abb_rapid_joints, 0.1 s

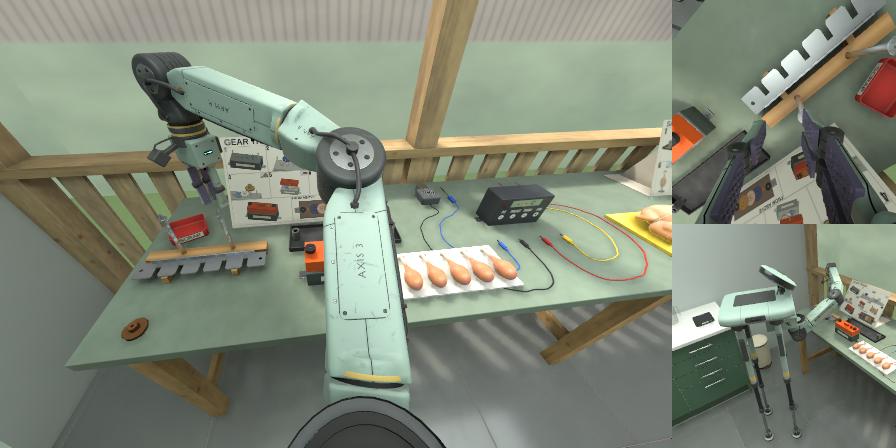R joints -12 117 -84 70 -65 104 -79, 584 441 1019, -1 -1 -100, 26 96 -1, 38. Torso joints 579. Base. Head 18 40. Camera 237 26 1319, 73 23 -64, 30 -95 0
MoveAbsJ [-11.8,117.2,-84.5,69.8,-65.1,104.2,-78.6], vmax, fine, tool0;
g_MoveTo 38.4;
Set_torso [579.5];
Set_base [0.0,0.0,0.0];
Set_head [17.6,40.0];

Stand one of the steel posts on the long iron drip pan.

MoveAbsJ [-14.2,116.8,-85.6,67.0,-66.3,103.9,-79.4], vmax, fine, tool0;
Set_base [0.0,-0.2,0.0];
